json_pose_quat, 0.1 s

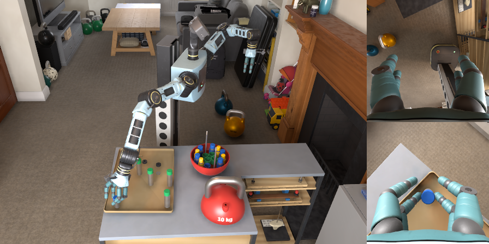R -73 -857 67, -23 -43 -88, -89 46 0, 38, tips 19 -27 131, 19 27 131, -19 20 132, -19 -19 131. L 366 271 307, 0 0 -100, 0 -100 0, 112, tips 19 66 131, 19 -66 131, -19 -66 131, -19 66 131. Base. Camera 504 -1710 1158, -24 80 -56, 96 30 2
{"right": {"position": [-0.073, -0.857, 0.067], "rotation": [0.214, 0.504, -0.827, 0.128], "gripper": 0.038, "thumb": [0.019, -0.027, 0.131], "index": [0.019, 0.027, 0.131], "middle": [-0.019, 0.020, 0.132], "ring": [-0.019, -0.019, 0.131]}, "left": {"position": [0.366, 0.271, 0.307], "rotation": [0.000, -1.000, 0.000, 0.001], "gripper": 0.112, "thumb": [0.019, 0.066, 0.131], "index": [0.019, -0.066, 0.131], "middle": [-0.019, -0.066, 0.131], "ring": [-0.019, 0.066, 0.131]}, "base": [0.000, 0.000, 0.000]}

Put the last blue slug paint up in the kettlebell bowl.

{"right": {"index": [0.019, 0.028, 0.131], "middle": [-0.019, 0.009, 0.128], "ring": [-0.019, -0.006, 0.128]}}
